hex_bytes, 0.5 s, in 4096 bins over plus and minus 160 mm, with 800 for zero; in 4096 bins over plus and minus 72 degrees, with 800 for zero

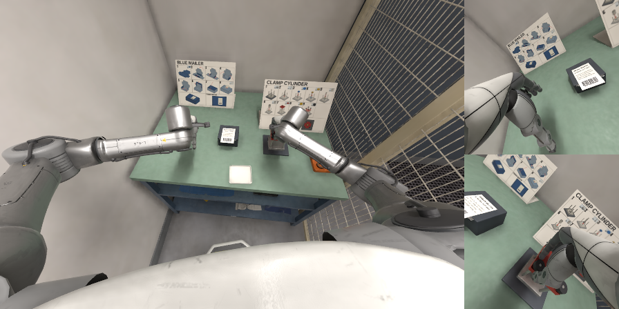R 226 618 572, 2 100 -1, -8 1 100, 17, tips 15 27 134, 17 74 135, 7 47 80, -10 43 71. L -173 547 494, 0 100 0, 16 0 -99, 104, tips 9 10 133, 25 -112 135, 6 -113 135, -11 -113 131. Base. Camera 756, 0 82 58, 100 0 0

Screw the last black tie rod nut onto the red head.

7F67FD8028077FC2B5E7A8028198018047A780280580280C8008008008037FC802800800800000800800800800800800800800800800800800800800800
